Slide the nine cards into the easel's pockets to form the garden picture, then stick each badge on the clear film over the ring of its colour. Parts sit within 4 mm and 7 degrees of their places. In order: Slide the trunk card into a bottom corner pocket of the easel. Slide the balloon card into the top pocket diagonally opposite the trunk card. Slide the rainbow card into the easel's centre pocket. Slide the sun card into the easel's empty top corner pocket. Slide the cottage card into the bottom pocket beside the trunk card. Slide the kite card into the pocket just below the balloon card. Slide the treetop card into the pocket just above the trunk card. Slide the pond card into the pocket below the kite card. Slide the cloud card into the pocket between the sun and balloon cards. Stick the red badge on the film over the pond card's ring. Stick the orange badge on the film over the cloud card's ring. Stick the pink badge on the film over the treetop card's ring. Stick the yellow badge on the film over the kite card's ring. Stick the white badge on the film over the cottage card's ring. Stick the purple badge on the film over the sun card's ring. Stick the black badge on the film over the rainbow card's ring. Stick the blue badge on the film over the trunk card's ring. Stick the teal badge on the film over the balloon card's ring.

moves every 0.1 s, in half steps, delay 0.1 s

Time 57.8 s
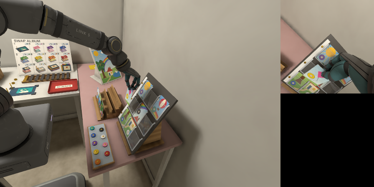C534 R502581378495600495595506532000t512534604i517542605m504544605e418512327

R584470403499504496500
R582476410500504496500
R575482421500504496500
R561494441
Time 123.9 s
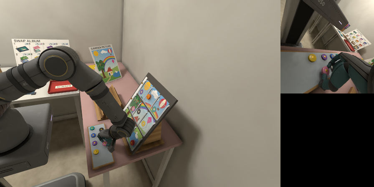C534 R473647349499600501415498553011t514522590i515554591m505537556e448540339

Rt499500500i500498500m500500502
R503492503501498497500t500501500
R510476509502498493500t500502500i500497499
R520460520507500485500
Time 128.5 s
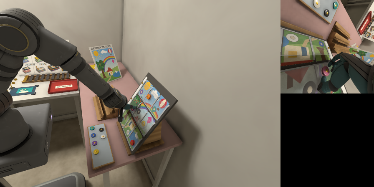C534 R504615384581547536442551564022t513515590i514563591m505536561e433521331

R499498498t500502500i500497500
R497496497t501505499i501494499m500500498
R489494493t501508499i501492498
R479490489499500503500t500500501i500501500m500500501
R462490478495500510500t500498501
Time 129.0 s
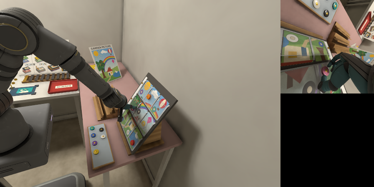C534 R503614383581547536442551564013t514521590i514557590m505536560e431519330

R445494467490500521500
R434506454486500533500t500498500
R431520445483500540500i500501501
R436532441482500543500
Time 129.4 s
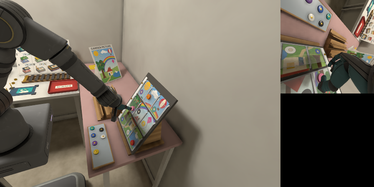C534 R493614377574558533436546561019t514518591i514561591m505536562e425516330

R442538440480500546500
R446542441480500546500
R450542439480500546500
R455542440480500546500
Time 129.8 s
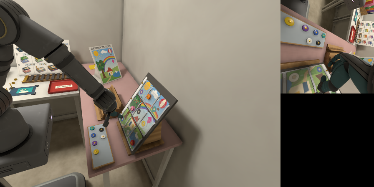C534 R483621367557578526426535557019t514517591i514562592m505536562e426516331

R456544439480500546500
R458546439480500546500
R459546436480500546500
R461548433480500546500
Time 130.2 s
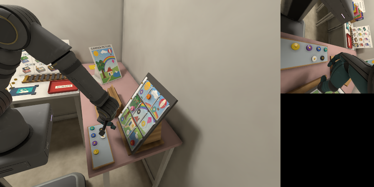C534 R475629356535592516418521554019t514517591i514562592m505536562e432521332

R461550433480500546500
R464556432480500544500
R468560435483500540500
R477560449487500528500
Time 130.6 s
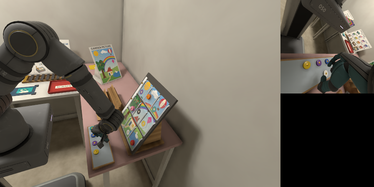C534 R467639344509599505415505552019t514517591i514562592m505536562e441529334

R485552465492500518500
R493534481
R497518492
hold
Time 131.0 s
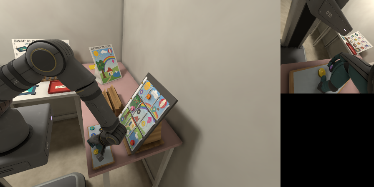C534 R464647338498600501415498552019t514517591i514562592m505536562e446536334

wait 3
R500498500
hold
hold
R502510499t500505500i500495500
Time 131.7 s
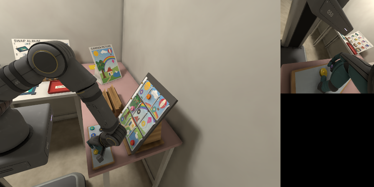C534 R464647338498600501415498552019t514517591i514562592m505536562e446536334

R503520501
R503520501502500499500i500495500
R502512499
hold
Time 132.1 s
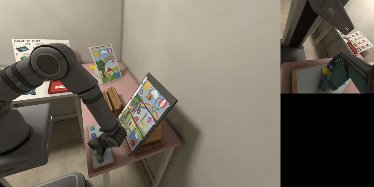C534 R465650339499600501415498552012t514522591i514557592m505536562e447538334

Rt500498499i500498499
Rt501501499i501496498m500500498
Rt501504498i501493497m500500497
Rt500505498
Rt500506499i501492498m500500497
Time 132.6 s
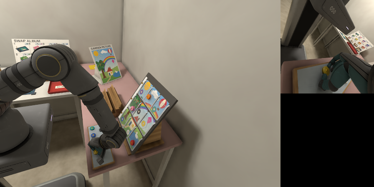C534 R464650338499600501415498552011t514522590i515555591m505536560e448538334

R502498499m500500497
R502496499t500503499i501495499
R502488499t500502499m500500497
R502480499t500501499i500497499
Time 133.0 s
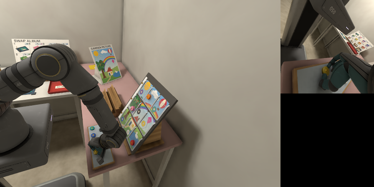C534 R465649338499600501415498552010t514523590i515555592m505536557e447538334

R500482500m500501498
Rm500501500
Rt500499500i500498499m500500502
Rm500500503
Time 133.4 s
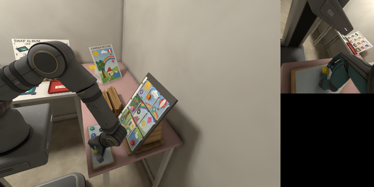C534 R465647339499600501415498552011t514522590i514555592m505537556e446536334

hold
Ri500499500m500500502
R507492502501500497500m500500502
R517478505502500493500e490484491
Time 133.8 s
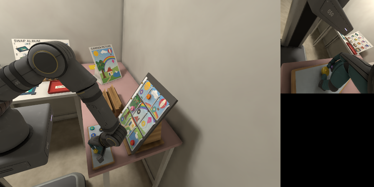C534 R465647339499600501415498552012t514521591i514554592m505537559e446536334

R534462511507502485500
R553452517511502472500m500500501
R565450521516500462500
R570450521518500457500
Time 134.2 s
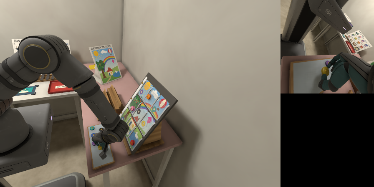C534 R473640341512599507415507553012t514521591i514555592m505537560e442530332

R569452519518500457500m500500501
R566452518518500457500
R562454518518500455500
R560454518520500454500t500499500
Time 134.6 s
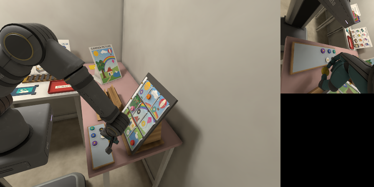C534 R485632345537591517419522554012t514521591i514555592m505537561e438525328

R560454518520500454500
R560454518520500456500
R562452518520500454500t500502499
R562452518520502454500t500503499i500498499m500500499
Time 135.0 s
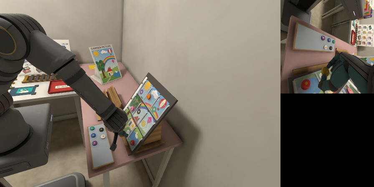C534 R496623349559576527427536558013t514520591i515554592m505537561e434521325

R564450519520502454500m500500498
R568450522518500457500i501497499
R570456523517500460500
R566470523514500467500i500498499
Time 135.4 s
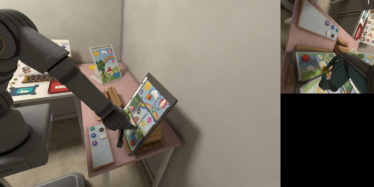C534 R508615353576556534437547562011t514522590i515554592m505537559e433520322

R556484518509500478500t500500499
R539498513m500500501
R524504508
R515506507t500500501
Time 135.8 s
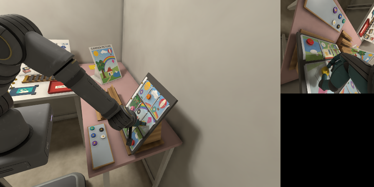C534 R516613356581547536442550564011t514521590i515554592m505537559e436523322

R510506505t500501500m500500501
hold
hold
hold
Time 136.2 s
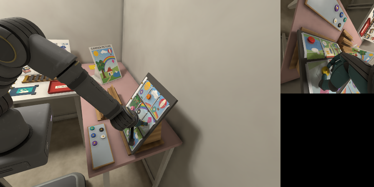C534 R517613356581546536442550564012t514521590i515555591m505537560e437524322

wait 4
Ri500499500
Rt500499500i500499500
Ri500501500
Rt500498500i500502500
Rt500497500i500503500
Rt499496500i499504500
Rt499495501i499505501
Rt499495501i499505501
Ri499505501
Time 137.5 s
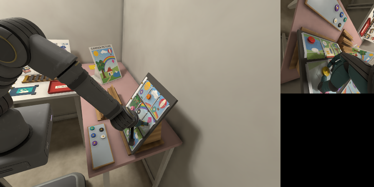C534 R516613356581546536442550564019t513516590i514559591m505537560e437524322

Rt500497501
R502500499
R497498499t500499500i500501500m500500502
R492494496t500503500i500497500m500500501
R485490493t501506499i501493498m500500498
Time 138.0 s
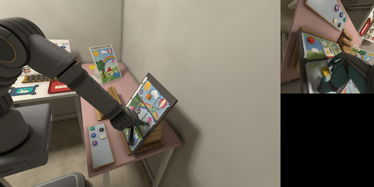C534 R516613356581546536442550564022t513514590i514562591m505537561e436523322

R470488488498500505500t501508499i501492498
R450490484494500517500t501500501i500503501m500500502
R434498484489500528500t500498501m500500503
R423510488486500537500
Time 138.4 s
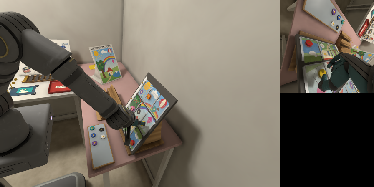C534 R510612354578551535440549563015t514519590i514558591m505536561e432519322

R423524494484500542500
R426532502480500546500
R432538506480500546500
R435540509480500546500
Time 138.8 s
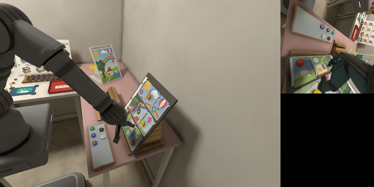C534 R497616353564571529429539559019t514517591i514562592m505537562e429518326

R438542510480500544500
R440544511480500544500
R443546514482500543500e527524522
R446548516482500545500
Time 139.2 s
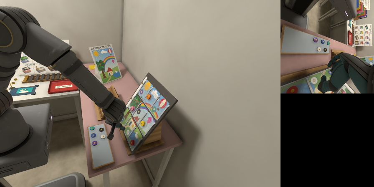C534 R486624354544588520421527555019t514517591i514562592m505537562e432520330

R445550518482500545500
R446556520482500545500
R446562522482500543500
R451568522482500543500
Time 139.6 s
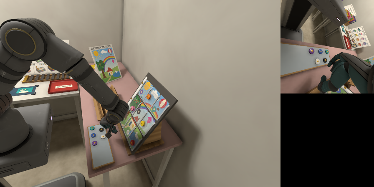C534 R475633357519598510416511553019t514517591i514562592m505537562e439527335

R460568519485500535500
R471562513490500525500
R483546506
R491526503498500505500
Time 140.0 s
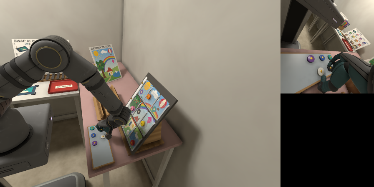C534 R468645360500600501415499553019t514517591i514562592m505537562e445537340

hold
R500502500
hold
hold
hold
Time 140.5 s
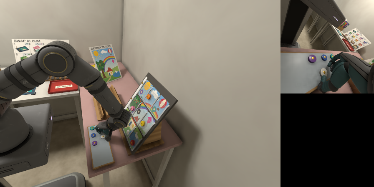C534 R467647360499600501415499553019t514517591i514562592m505537562e446538341

hold
R502512499t501505500i500495500
R504522500502498499500
R504522500i500495500
hold
Rt500501500
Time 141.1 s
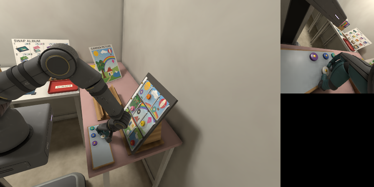C534 R468650360499600501415498552012t514522591i514557592m505537562e447540341

Rt499499499i500497499
Rt500502498i501494498m500500497
Rt500505498i501492497
hold
R501500497t500506499i501492498m500500497
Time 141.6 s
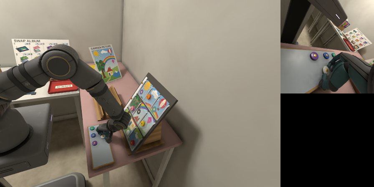C534 R468650360499600501415498552011t514522590i515555591m505537560e447541341

Rt500505499i501493498
R501498497t500504499i501494498m500500497
R501490497t500502499i501495498m500500497
R501480497t500501499i500496499
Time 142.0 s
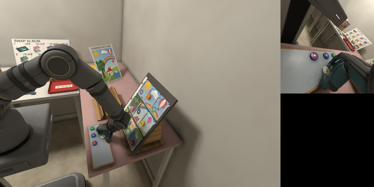C534 R468650360499600501415498552011t514523590i514555592m505537557e447540341

R500480500t500500499i500497499
Ri500498499m500500501
Rt500499500m500500502
Rm500500503
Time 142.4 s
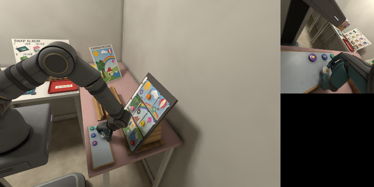C534 R468647360499600501415498552011t514522590i515555591m505537556e446538341

Ri500499500m500500503
Rt500501500i500498500
R502490499500500496500t500502499m500500501
R502474499505500490500t500503499i500497499m500500499
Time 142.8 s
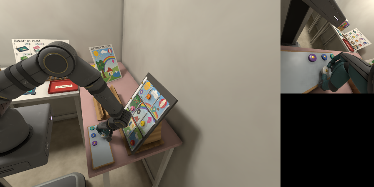C534 R468647360499600501415498552012t514521591i515554592m505537559e446538341

R506458498508500480500t500502499
R512452498512500470500t500501500i500498499
R519454499515500465500m500500501
R529464502517500460500t500500499e466450466
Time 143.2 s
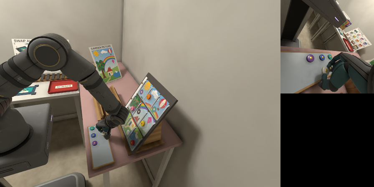C534 R470641360512599506415507552011t514522591i515554592m505537558e440529338

R533474503519500459500t500500499m500500502
R539484501519500459500
R539490496519500459500
R540494494516500458500i500499500m500500501
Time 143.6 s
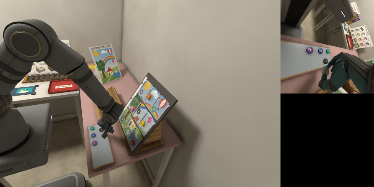C534 R476636361535592517418521554011t514522590i515554592m505537560e436524332

R540494492516500458500
R539494490516500458500m500500501
R540494487519500459500
R540492487519500459500
